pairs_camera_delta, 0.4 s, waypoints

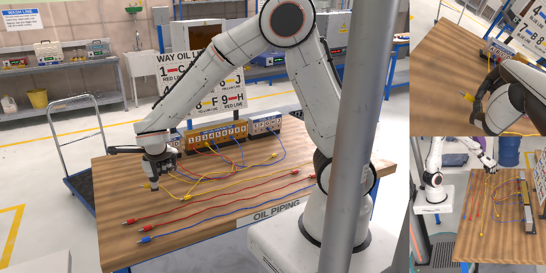R -166 169 968, 2 91 41, -9 -41 91, 0, tips 24 56 155, 27 75 157, 9 64 89, -14 61 80, -31 59 72. Base. Camera 590, -6 -91 -41

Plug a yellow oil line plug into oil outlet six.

position x=+113 y=-55 z=+62 rotation rx=+2.6 ry=+24.5 rz=+9.4 thumb thumb_x=+1 thumb_y=+9 thumb_z=-4 index index_x=+2 index_y=-9 index_z=-5 middle middle_x=+0 middle_y=+1 middle_z=+1 ring ring_x=+0 ring_y=+0 ring_z=+0 little little_x=+1 little_y=+0 little_z=+0
